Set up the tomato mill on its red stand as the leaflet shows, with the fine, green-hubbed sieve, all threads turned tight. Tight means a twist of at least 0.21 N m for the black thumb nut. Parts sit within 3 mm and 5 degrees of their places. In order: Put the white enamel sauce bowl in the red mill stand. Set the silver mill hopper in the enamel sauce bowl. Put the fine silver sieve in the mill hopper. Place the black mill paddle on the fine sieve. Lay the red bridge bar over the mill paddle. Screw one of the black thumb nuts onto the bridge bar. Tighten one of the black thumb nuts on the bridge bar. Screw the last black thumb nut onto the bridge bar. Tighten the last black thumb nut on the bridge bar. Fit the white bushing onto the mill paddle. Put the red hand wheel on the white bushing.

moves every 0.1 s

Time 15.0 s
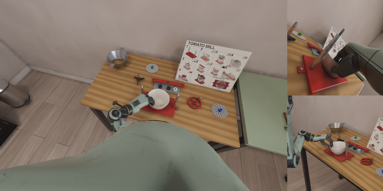C559 R508688349551581529566441547000t520549648i527569649m505562649r484566645e505668241

Rt500499500i500501500m500501500r500501500
R500498500
Ri500501500m500501500r500501500
Rt500500499m500501500r500501500
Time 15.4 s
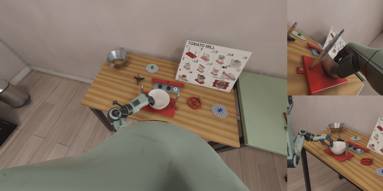C559 R508687350551581529566441547002t520546648i527571650m504564650r484567645e505668242

Rt500498500i500503500m500503500r500503500
Rt499492500i500507500m500509500r500507500
Rt499487500i500511500m500512500r500510500
Rt499488500i500510500m500513500r500510500
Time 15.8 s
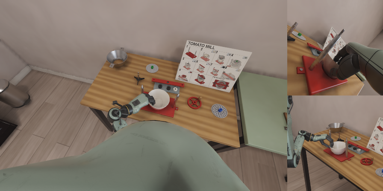C559 R508687350552581529566441547016t519539648i527577650m504572649r484574645e505668242

Ri500506500m501508500
R499497499t500499500i500500501m501503500r500502500
R497487498t501498500i500502500m501503500r500503500
R494476496t500495500i500505500m500506500r500506500
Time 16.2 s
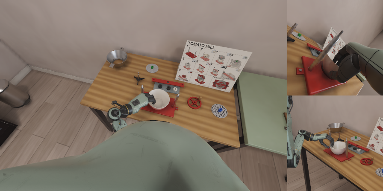C559 R507685349552581529566441547029t519533648i527582650m505580649r484580645e504668242

R493470496500499500500t500492501i500507500m500508501r500508500
R494465497500497500500m500506500
R493458499500494501500i500501500m500503500
R490453503500490501500i500499500
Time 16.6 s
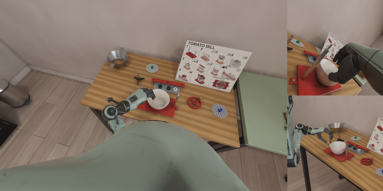C559 R504669348549581532563442551044t519525649i527589650m505587650r484588645e504668243

R487454509500486500500i500498500
R484459515501484500500
R481470522501483500500
R479481527501482500500
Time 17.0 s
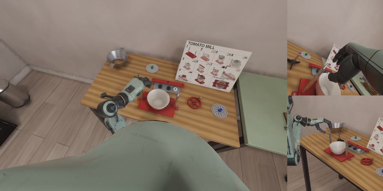C559 R496651355540581542550442564043t519525649i527587650m505587650r484588645e501669248

R478490532501482501500
R477499536501482501500
R475507540501482501500
R474513541501483501500
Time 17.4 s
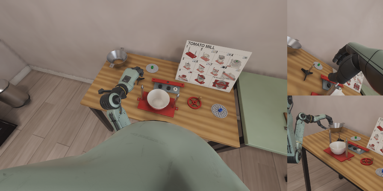C559 R485650371527581552531442575043t519525649i527587650m505587650r484588645e498668254

R475516542501484502500
R476519542501485502500
R476519542501485501500
R475519542501485501500
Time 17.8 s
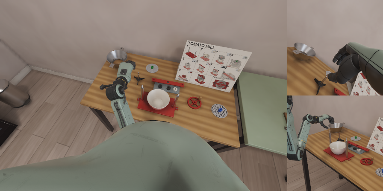C559 R474657390513582556513442580043t519525649i527587650m505587650r484588645e495667262

R475520542501485502500
R476520542501485502500
R477520542500486502500
R477520542500485502500
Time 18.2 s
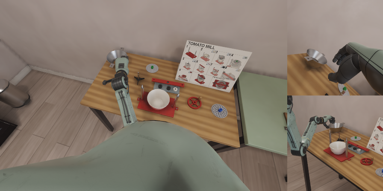C559 R463665410500582558496442581043t519525649i527587650m505587650r484588645e493664275

R476522542501485501500
R477523541501486501500
R478523539500490502500
R482523535500495502500
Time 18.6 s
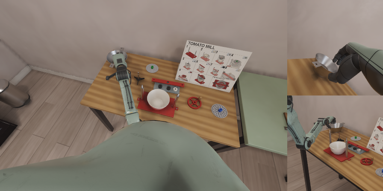C559 R453673426488581557481442579043t519525649i527587650m505587650r484588645e491658290

R487522525500497501500
R493517514
R498510505
hold
